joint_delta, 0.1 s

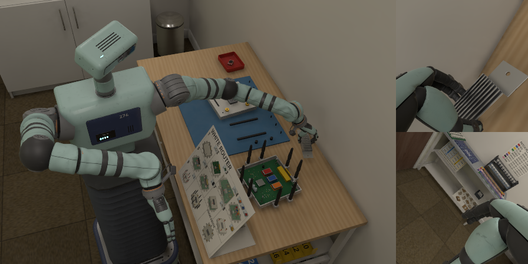R joints 124 33 -101 99 -120 77 -105, 476 41 349, 0 0 -100, 100 0 0, 81, tips 13 -10 103, 18 89 104, 3 90 105. L joints -21 60 32 66 62 -60 45, 200 804 95, 0 0 -100, -42 -91 0, 38, tips 13 -13 104, 17 -64 105, 3 -64 105. Torso joints 322. Base. Camera 1029 -122 1405, -61 28 -74, 40 92 2

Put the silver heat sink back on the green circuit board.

L450526545582534418583486t502473493i500517496m500510497 B500500500
